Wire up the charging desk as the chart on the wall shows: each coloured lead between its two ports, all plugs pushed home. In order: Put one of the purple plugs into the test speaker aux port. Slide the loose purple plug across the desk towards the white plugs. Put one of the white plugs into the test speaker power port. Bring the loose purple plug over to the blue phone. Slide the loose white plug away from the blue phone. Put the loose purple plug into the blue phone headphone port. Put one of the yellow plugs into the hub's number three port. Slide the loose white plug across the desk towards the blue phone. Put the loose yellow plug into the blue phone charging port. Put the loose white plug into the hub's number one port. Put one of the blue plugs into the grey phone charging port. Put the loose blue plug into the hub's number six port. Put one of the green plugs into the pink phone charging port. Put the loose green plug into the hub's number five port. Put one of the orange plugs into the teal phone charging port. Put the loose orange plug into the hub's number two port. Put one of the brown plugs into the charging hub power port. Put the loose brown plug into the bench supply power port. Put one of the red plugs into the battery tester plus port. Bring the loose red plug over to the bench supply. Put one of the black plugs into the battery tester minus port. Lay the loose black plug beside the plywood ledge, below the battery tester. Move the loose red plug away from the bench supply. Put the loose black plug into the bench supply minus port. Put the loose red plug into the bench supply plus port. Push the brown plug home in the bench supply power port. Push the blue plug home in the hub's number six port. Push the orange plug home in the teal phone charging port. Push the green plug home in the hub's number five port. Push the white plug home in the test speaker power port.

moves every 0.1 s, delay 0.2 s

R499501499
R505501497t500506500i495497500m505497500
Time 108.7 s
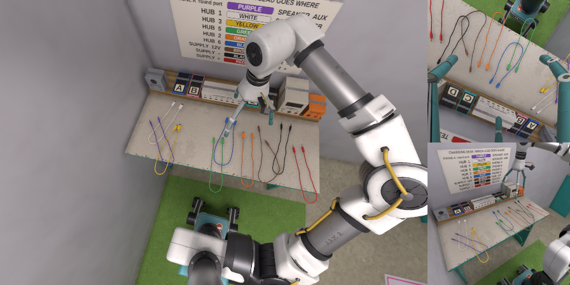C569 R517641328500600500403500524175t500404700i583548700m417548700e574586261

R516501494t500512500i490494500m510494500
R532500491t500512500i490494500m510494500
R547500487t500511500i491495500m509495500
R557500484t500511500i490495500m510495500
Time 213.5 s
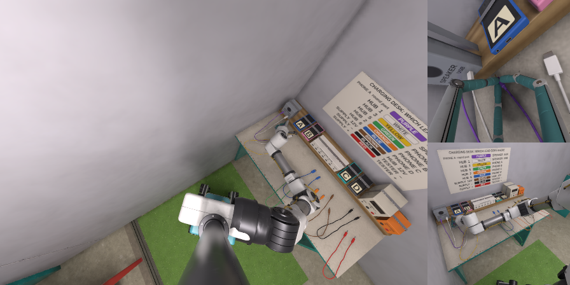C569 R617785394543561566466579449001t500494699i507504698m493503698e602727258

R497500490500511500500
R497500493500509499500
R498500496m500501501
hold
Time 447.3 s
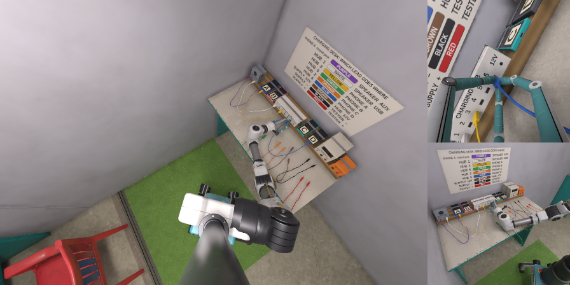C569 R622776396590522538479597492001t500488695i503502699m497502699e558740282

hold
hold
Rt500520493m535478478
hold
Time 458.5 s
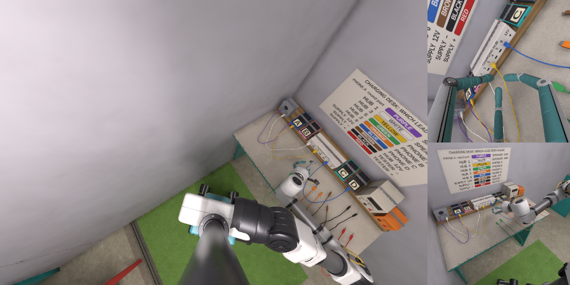C569 R628752314564557551455582465023t500482700i515509700m484508700e617698196

R471520478491496509500
R466524474490496511500
R464527473489495512500
R467531475489495513500
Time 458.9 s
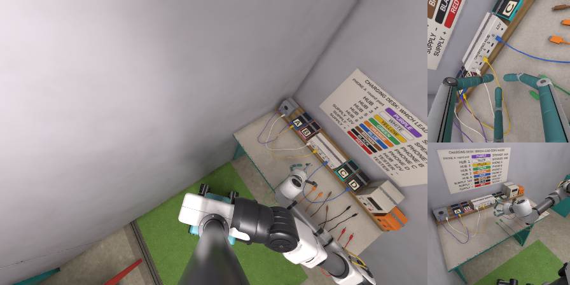C569 R621757308558566548450575457023t500482700i515509700m484508700e617695193

R472533479490495512500
R480531485491496510500
R487525491493498507500
R492516495496499505500
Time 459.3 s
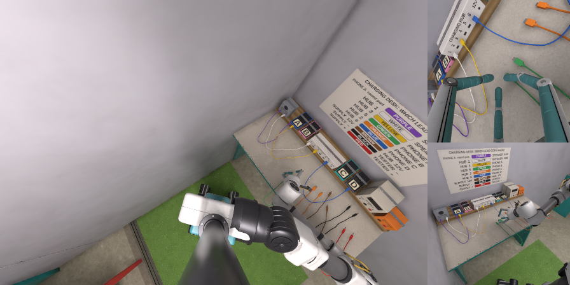C569 R610768300545579542443562446023t500482700i515509700m484508700e617692191

hold
hold
hold
hold
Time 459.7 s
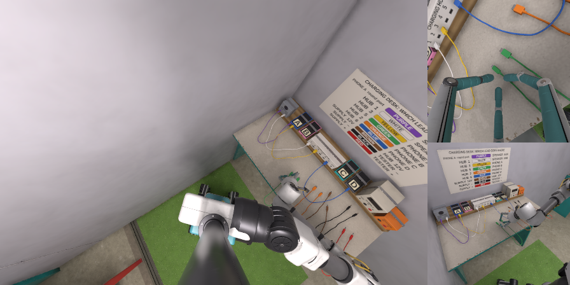C569 R607773297540583539441556442023t500482700i515509700m484508700e617692191

R505506507500501500500
R511510513499503499500
R520518521499504499500
R523523525500505499500
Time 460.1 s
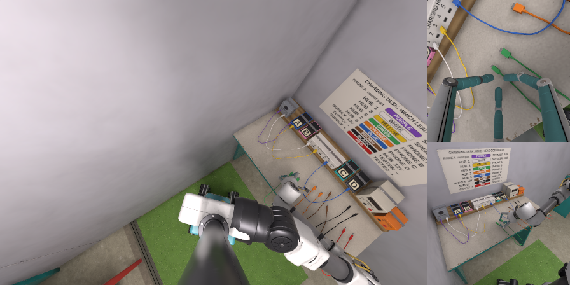C569 R609775299540583539440556443023t500482700i515509700m484508700e618693193

R519526520500503500500e496519512
R512525513
R505520505
R501514502t500504500i497498500m503499500
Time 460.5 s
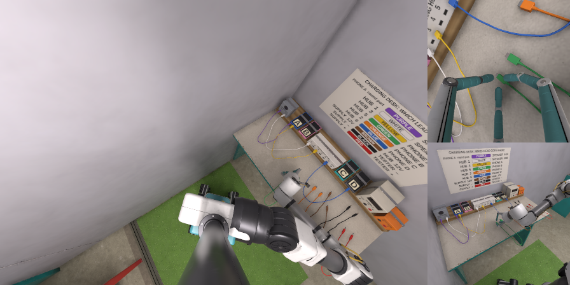C569 R616782305542583536438556445023t500482700i515509700m484508700e616700198

R499508500t500506500i495497500m505498500
R499506500t500506499
Rt500504499i496499500m504499500
R500505500t500504499i496500499m504500499
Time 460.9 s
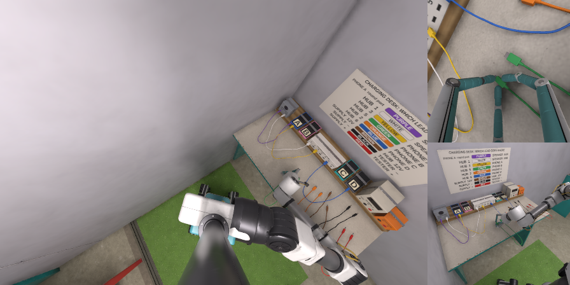C569 R616785306542583537438556445012t500488700i512504699m488505699e616702198

R500505500t500503499i495500499m504500499
hold
R500502500
R500500500
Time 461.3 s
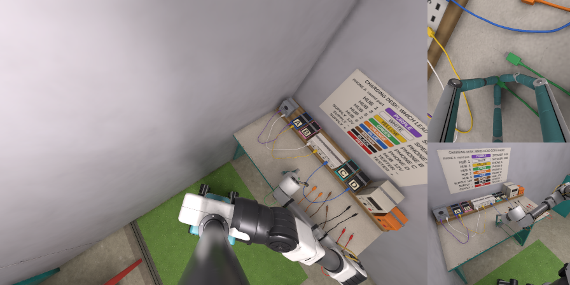C569 R617786306542583537438556445008t500491698i511502698m489503698e616703198

R500497500
R499492500i496501499
R499486500
R498482500
R498486500m504500499
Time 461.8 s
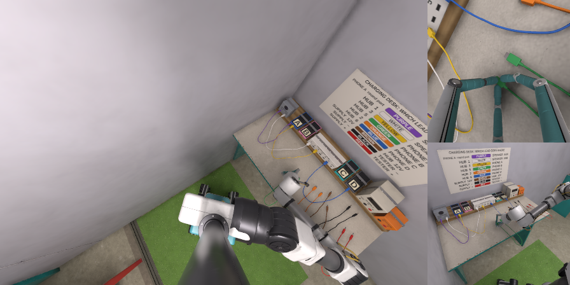C569 R616784306542583537438556445008t500492698i511504699m489504699e617701198

hold
R499497500
hold
hold
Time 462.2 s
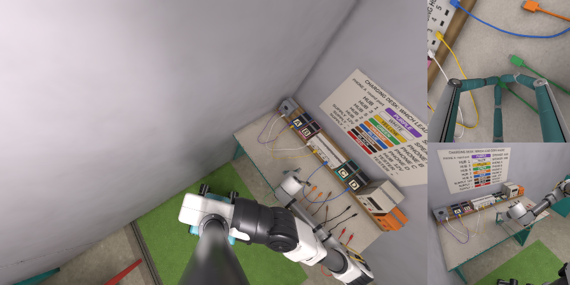C569 R616780306542583537438556445008t500492698i511504699m489504699e618698198

hold
hold
R499500499501501500500
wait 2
R498500500500500500500
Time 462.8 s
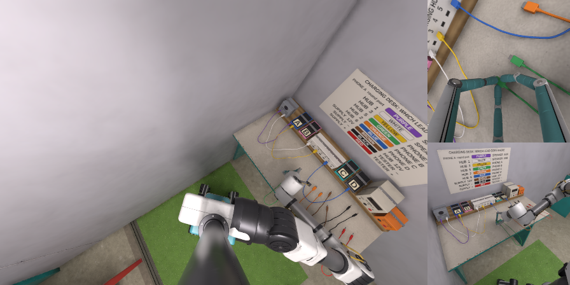C569 R616780306542583537438556445008t500492698i511504699m489505699e618698198

hold
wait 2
R499489500
R500475502
R502460510500501500500
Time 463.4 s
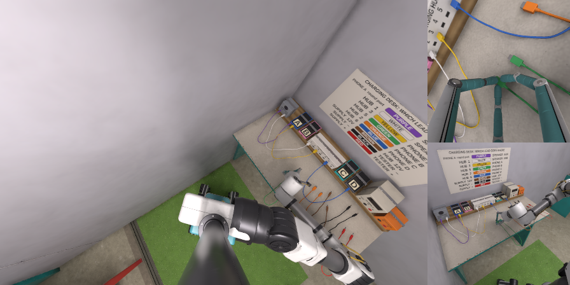C569 R616779306542583537437556446008t500492698i511504699m489505699e618697198

R503454519500502500500
R507464532499503500500e517490530
R510479541499503500500e507514534
R513492548499503500500e496537537
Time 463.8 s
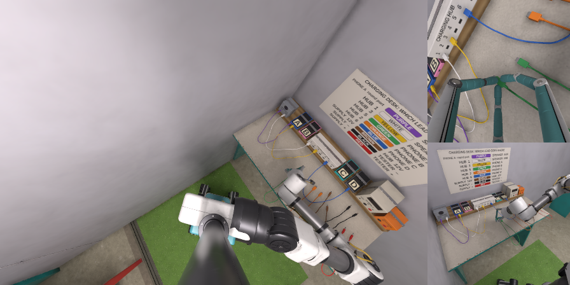C569 R617767309543583537437556447008t500492698i511504699m489505699e624691204

R514498555500503501500e489547542
R515499560500504501500e488545551
R516500565500504501500e488539559
R517500568500504500500e487532564
